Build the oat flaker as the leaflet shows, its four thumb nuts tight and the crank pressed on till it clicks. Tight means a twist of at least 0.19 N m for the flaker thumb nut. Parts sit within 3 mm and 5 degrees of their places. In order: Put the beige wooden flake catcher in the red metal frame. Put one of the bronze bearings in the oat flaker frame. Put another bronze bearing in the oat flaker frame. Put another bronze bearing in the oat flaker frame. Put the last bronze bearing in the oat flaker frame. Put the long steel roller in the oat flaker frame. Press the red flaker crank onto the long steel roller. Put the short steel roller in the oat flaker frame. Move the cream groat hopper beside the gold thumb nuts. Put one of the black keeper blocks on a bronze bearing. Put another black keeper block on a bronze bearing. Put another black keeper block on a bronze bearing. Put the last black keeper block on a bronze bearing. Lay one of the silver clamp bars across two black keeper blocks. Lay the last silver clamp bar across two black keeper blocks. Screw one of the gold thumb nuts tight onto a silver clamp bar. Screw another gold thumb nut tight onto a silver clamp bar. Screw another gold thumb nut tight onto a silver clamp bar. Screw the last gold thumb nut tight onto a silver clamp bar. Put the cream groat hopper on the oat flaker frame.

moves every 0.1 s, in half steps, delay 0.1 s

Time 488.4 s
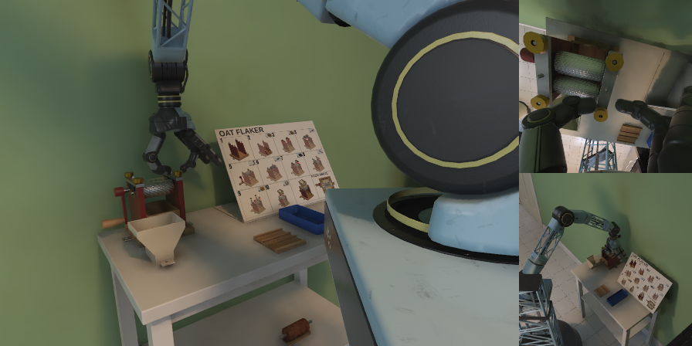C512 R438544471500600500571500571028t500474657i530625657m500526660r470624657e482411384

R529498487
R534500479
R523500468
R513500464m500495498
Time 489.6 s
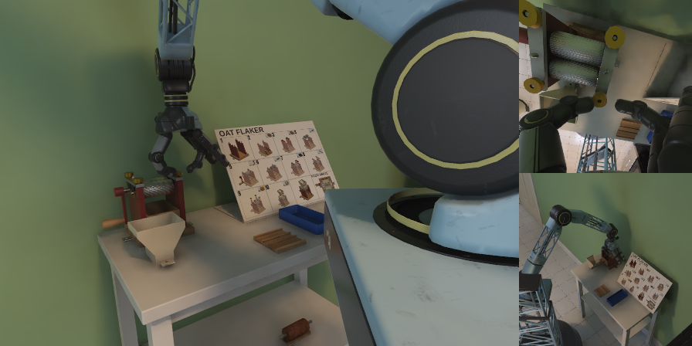C512 R445543474500600500571500571034t500469659i530625657m500526660r470624657e485410386

R476502514t500504499
R454502470t500505499
R461498451t500503500
R499498468t500501500
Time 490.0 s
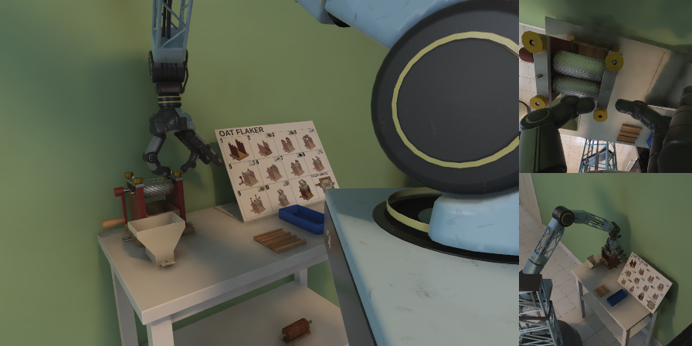C512 R438544472500600500571500571030t500472658i530625657m500526660r470624657e482411384

R528498485t500499500
R533502480
R521500469m500497499
R513500464m500495499
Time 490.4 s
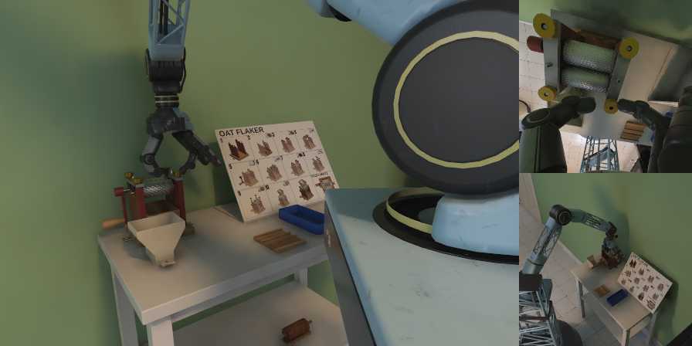C512 R443543468500600500571500571035t500472658i530625657m500530661r470624657e485407382

R528500488
R552500527m500493498
R543500544m500497499
R500500528m500500499
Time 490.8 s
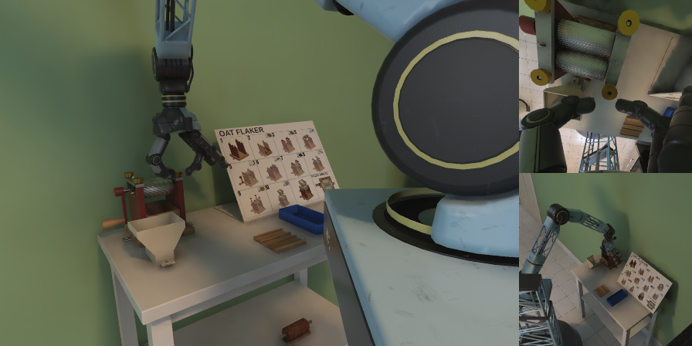C512 R451544469500600500571500570029t500472658i530625657m500525660r470624657e488406383

R469500514m500501500
R462500523
R473502537m500501501
R485500542t500503500
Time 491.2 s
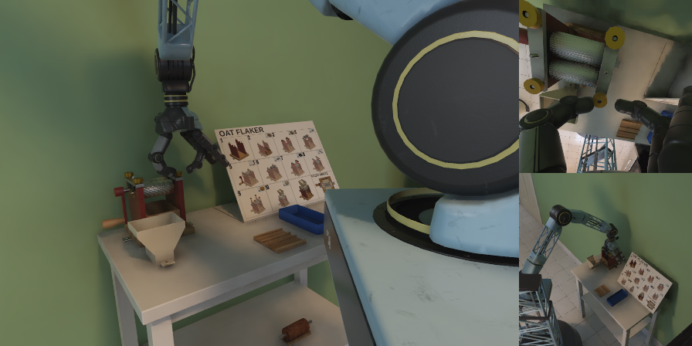C512 R445543473500600500570500571033t500469658i530625657m500525660r470624657e485410386

R478500513t500504499
R454502467t500504499
R461500451e492488475
R499498468t500501500
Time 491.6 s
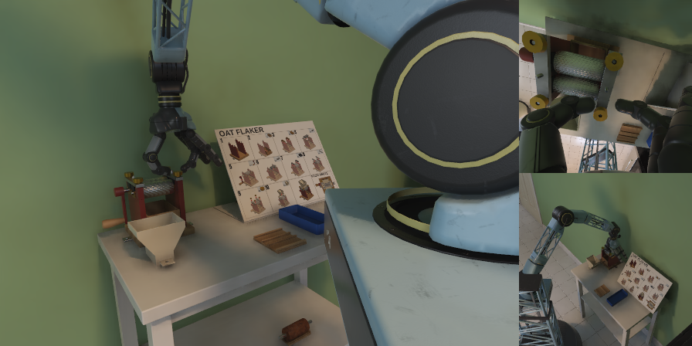C512 R438544470500600500571500571030t500472658i530625657m500526660r470624657e482411384

R528498485t500499500
R533502480t500499500m500498499
R522500470
R513500464m500495498
